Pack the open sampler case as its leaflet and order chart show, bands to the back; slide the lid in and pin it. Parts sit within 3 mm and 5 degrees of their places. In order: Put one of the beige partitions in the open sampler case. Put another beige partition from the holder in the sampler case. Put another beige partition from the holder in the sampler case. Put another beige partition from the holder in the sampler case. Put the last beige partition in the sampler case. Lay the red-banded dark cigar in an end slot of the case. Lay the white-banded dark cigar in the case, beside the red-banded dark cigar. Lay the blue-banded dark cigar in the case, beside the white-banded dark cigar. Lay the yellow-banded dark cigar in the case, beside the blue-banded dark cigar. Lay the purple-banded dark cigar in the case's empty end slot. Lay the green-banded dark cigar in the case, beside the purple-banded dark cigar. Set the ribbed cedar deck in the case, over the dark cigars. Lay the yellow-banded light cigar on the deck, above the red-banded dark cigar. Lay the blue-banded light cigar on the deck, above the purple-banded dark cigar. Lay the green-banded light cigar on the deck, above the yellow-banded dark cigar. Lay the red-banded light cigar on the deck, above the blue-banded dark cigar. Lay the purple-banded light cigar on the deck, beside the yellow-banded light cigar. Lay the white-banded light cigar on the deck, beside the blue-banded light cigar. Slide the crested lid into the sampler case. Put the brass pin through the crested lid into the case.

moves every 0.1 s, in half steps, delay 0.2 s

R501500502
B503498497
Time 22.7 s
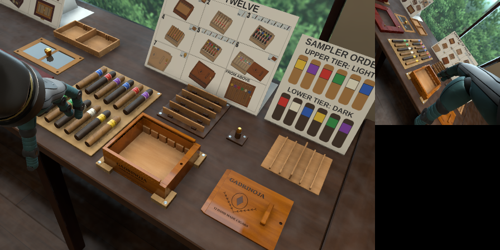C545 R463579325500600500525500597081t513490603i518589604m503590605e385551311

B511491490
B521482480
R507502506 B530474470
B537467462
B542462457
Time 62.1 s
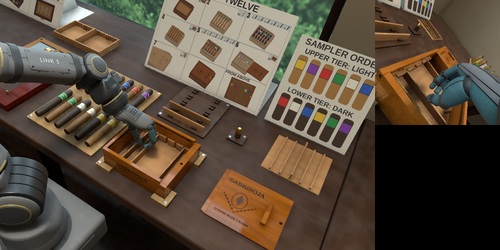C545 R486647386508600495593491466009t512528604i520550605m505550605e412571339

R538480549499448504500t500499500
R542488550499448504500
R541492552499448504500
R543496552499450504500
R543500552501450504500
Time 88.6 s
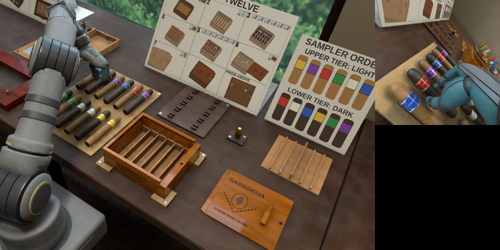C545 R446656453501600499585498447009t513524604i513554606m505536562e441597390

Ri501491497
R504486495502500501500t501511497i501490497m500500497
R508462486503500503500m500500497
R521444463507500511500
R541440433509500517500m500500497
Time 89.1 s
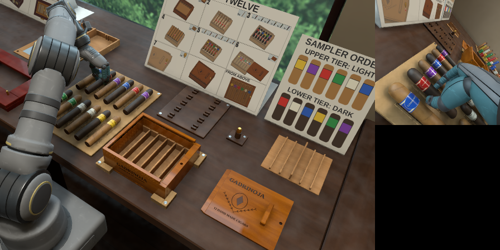C545 R446655453501600499585499447008t513525604i513553605m505537559e441596390

R556446404512500522500
R562454389514500523500e522406361
R564462381514500525500m500500498
R565466379514500525500
R565470378514500525500
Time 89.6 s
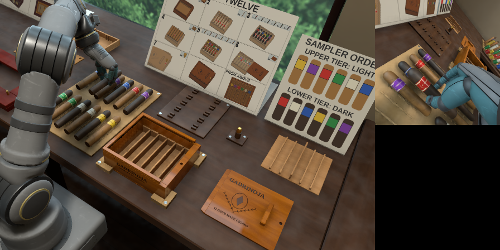C545 R455644437488599508584514448008t513525604i513553605m505537555e447581372

R565474378514502525500t500510497m500501499
R567478378515502525500
R567482378515500525500
R567486378515500525500
R567492380515500525500
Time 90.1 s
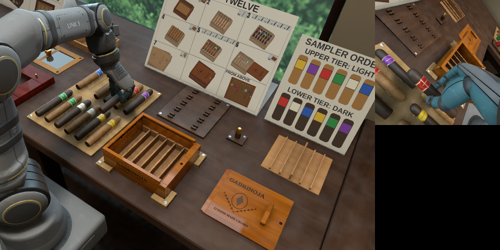C545 R468639413471594518580534450008t513525604i513553605m505538553e433569345

R562504389514500525500
R552520407510500522500
R536526434508500515500
R521520464
hold
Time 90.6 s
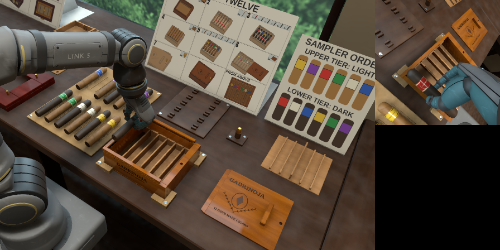C545 R480639390455585528572553455008t512525604i513553605m505538553e422569337

R504504495
hold
hold
hold
hold
R501500502
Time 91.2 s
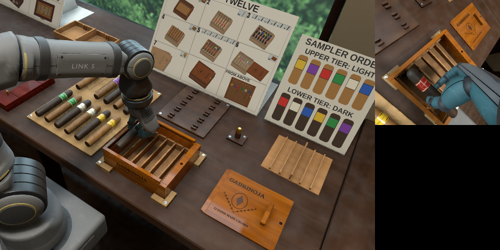C545 R481641387454584529571555456008t512525604i513553605m505538553e422569336

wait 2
R499520502501500504500
R499540502503500509500
R497548503503502509500
R497544503502502507500
R497536503
R497528503501500502500t501508498i501492498
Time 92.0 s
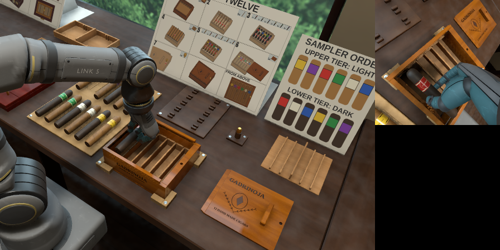C545 R481646388451582530569558456008t512525604i513553605m505538553e425569337

R497518503t500503499i500497499
R499508502502498501500t500499500i500501500
Rt500499500i500501500
Rt500498500i500502500
Rt500497500i500502500
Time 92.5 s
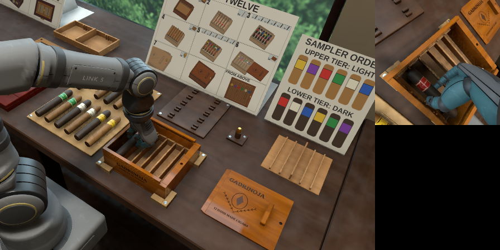C545 R480651388449581531568559456009t512524604i513554605m505538553e427569338

hold
Ri500502500m500500502
Rm500499505
Rm500499506
Ri500501500m500500502
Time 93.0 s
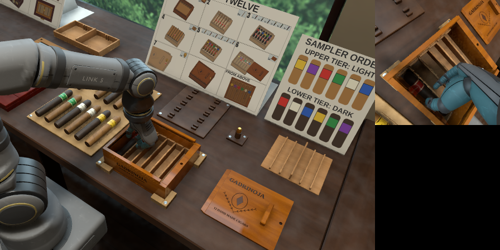C545 R480651388449580531568559457014t512521604i513557605m505538554e427569338

R507484498499500498500m500500502
R512460493497500495500i500502500m500500502
R494436505493500488500i500501500
R464426525487500480500i500499500m500500503
R426434547483500472500t501503500i501496500
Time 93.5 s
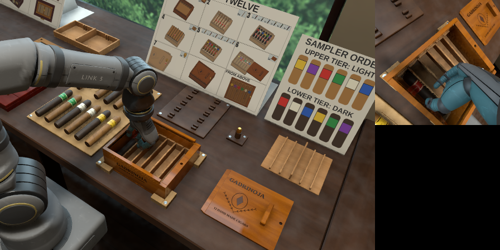C545 R481649388450581530569558457014t512521604i513559605m506537559e426569338

R403454561482500470500t501499500i500500501
R390476570480498469500t501499500i499500500
R387492573480498469500i499501500
R384504574480498469500
R385516572480500469500
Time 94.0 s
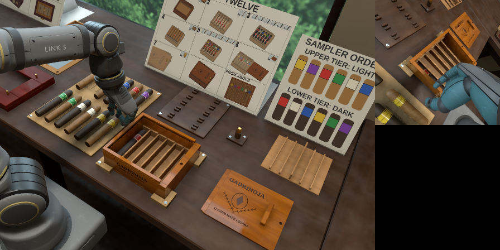C545 R467638396466592521578540451014t513521604i513558606m506536562e416570334

R390526570482500470500
R398530564483500472500
R410536559487500473500
R427546549490500476500
R445550538491500481500
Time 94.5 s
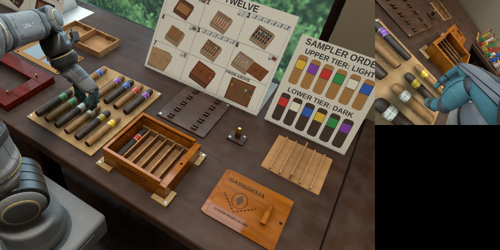C545 R445641410488599505584513448015t513520604i512558605m506536562e428569344

R468540522493500488500
hold
hold
hold
hold
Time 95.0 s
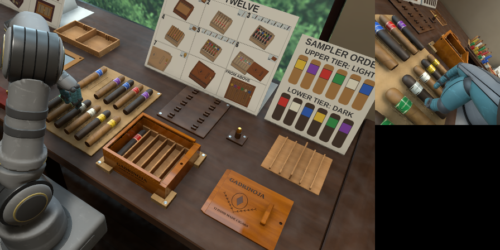C545 R434649417501600499585498448015t513520604i512558605m506536562e445576364

R501516498
R501532496500502500500
R501540496
R502536499t499502501i500496500
R502522499t500504501i501494500
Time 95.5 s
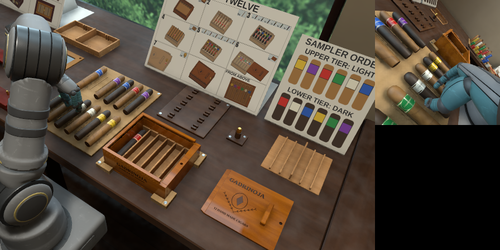C545 R434652416501600499585498447015t513520604i512558605m506536562e445576365

R502510501502498501500t500504500i501494500
Rt500506500i501494500
Rt500503499i500497499
Rt500506499i500493498m500500499
Rt501510497i502490496m500500497
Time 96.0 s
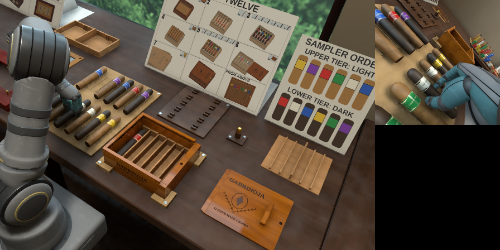C545 R434656416501600499585499447009t513523605i513553606m506536562e446577366

Rt501512496i502489496
Ri502488496m500500497
R507486496t501512497m500500497
R518460489
R541440475m500500497
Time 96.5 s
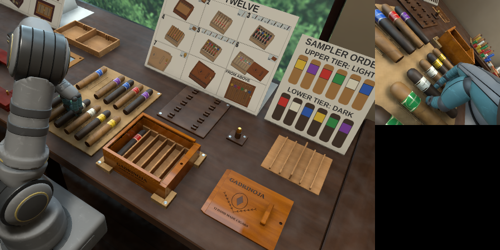C545 R434656416501600499585499448008t513524604i513552605m506537559e446577366

R571436456
R599444440501500502500
R615454430m500500498
R618462426
R620466425500500500500
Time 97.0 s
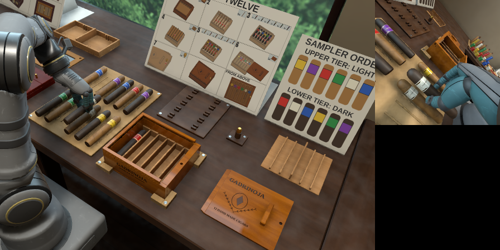C545 R446645409500600500585500448008t513524605i513552605m506537555e438570351

R622472426501500502500m500501499
R625476424
R617486428
R602500436500500500500
R576508454500500500500
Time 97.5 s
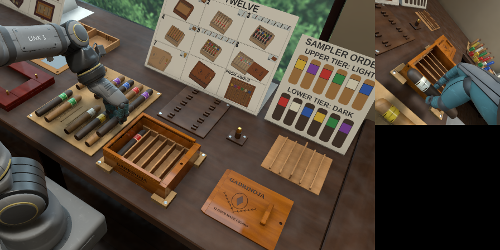C545 R471639394498600501585502447008t513524605i513552605m506538553e416570337

R546508472
hold
R507502496
hold
hold
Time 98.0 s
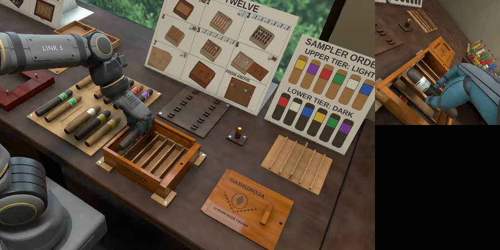C545 R483640386498600501585503448008t513524605i513552605m506538553e416570337

R502522501
R500542500
R502554499499502502500
R502550499
R502542499
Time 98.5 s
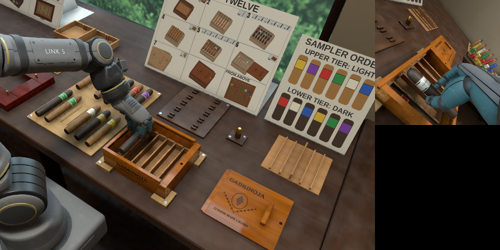C545 R483644386498600501585502447008t513524605i513552605m506538553e417570337

R500534500t501509498i501492498
R500522500500498500500t500503499i500497499
Rt500499500i500501500
Rt500498500i500501500
Rt500498500i500502500
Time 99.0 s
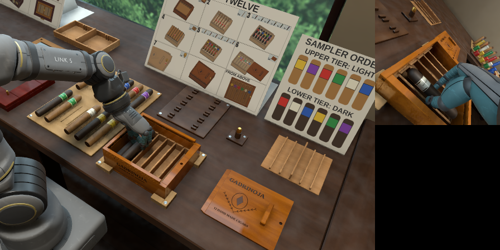C545 R483652386497600501585503447009t513524605i513553605m506538553e421569339

Rt500498500i500503500
Rt500497500i500505500
Ri500505500
Rt500499500m500499504
Rm500499506
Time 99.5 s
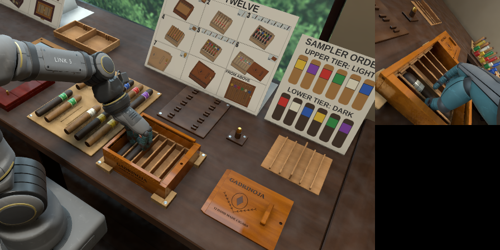C545 R483652386497600501585503447015t513520605i513557605m506538553e421569339

R501478502m500499506
R501448504m499500505
R493424525
R482414553t500501500m500500503
R470430587499500498500t500504499i500498500m500500501
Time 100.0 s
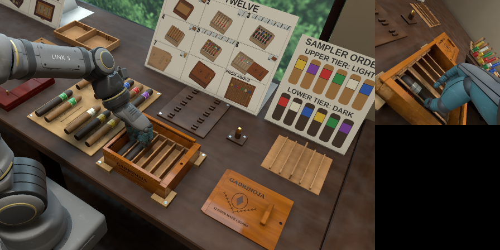C545 R483647386497600501585503447016t512519605i513559605m505536560e419570338

R461456611t500501500i500501500m500500501
R457486625499500498500i499500500
R453508630
R455522633501500498500i500499500
R453530632501500498500
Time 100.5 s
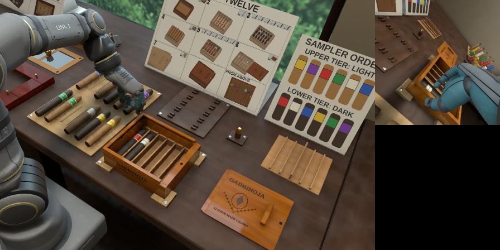C545 R476637406499600500585501447014t512521605i513559605m505536562e429569343

R453540630e595570624
R454546626501500498500e562580629
R458550615501500498500
R463550597501500496500
R474538567
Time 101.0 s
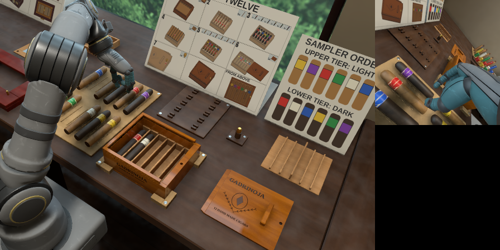C545 R466643432500600499585500447014t512520605i513558605m505536562e453579366

R487522538501500498500
hold
hold
hold
hold
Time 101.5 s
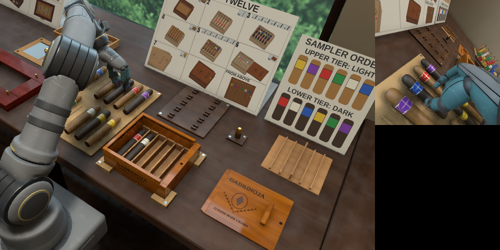C545 R462649444501600499585498447014t512520605i513558605m505536562e453590380

R501516498
R501532498
R501540498500502500500
R501534498t500503500i500498500
R502522499500500500500t500506500i500496500
R502510499500498500500
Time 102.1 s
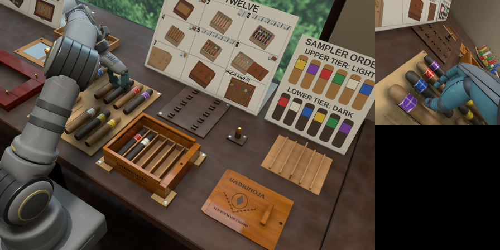C545 R462654443501600499585498447014t512521605i513558605m505536562e453590381

Rt500505500i500496500
Rt500501500i499500500
Rt500505499i500496499m500500499
Rt501509497i501492498m500500498
Rt501511496i502489497m500500497
Rt501510497m500500497
